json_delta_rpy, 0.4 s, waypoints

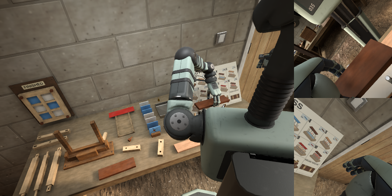R 578 -209 326, 1 0 -100, 100 0 1, 81, tips 13 -10 103, 18 89 104, 3 90 105, -11 90 102. L 457 43 182, -1 -1 -100, 87 48 -1, 50, tips 13 -8 105, 20 -71 105, 5 -71 105, -8 -36 47. Base. Camera -283 197 779, 75 25 -61, 23 -97 -12

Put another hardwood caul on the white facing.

{"right": {"position": {"x": 0.2, "y": 0.2, "z": -0.1}, "rotation": {"roll": -0.1, "pitch": 0.0, "yaw": 0.0}}, "left": {"position": {"x": 0.1, "y": 0.0, "z": -12.1}, "rotation": {"roll": -0.1, "pitch": 0.0, "yaw": 0.0}, "grip": 0.44, "thumb": {"thumb_x": 1.1, "thumb_y": -20.2, "thumb_z": -3.0}, "index": {"index_x": -0.8, "index_y": 10.9, "index_z": -1.0}, "middle": {"middle_x": -0.6, "middle_y": 10.0, "middle_z": -2.0}, "ring": {"ring_x": 0.0, "ring_y": 0.0, "ring_z": -0.1}}}
